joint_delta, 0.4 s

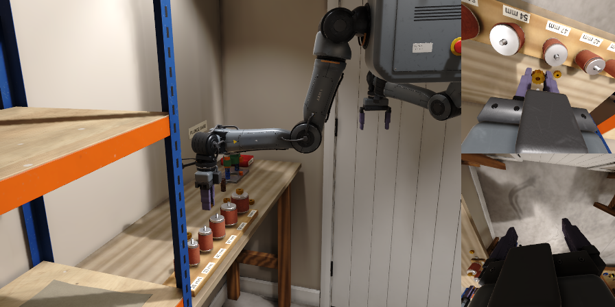R joints 30 -12 -31 74 22 -106 11, 535 8 255, 0 0 -100, 0 -100 0, 94. L joints -5 10 82 83 69 -96 108, -14 654 123, 0 0 -100, -98 19 0, 27. Torso joints 688. Base. Camera -1302 432 668, 96 10 -27, 10 -99 -4

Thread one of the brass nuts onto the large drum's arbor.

R500500500500500501500500 L455467498548520458953487 B500500500
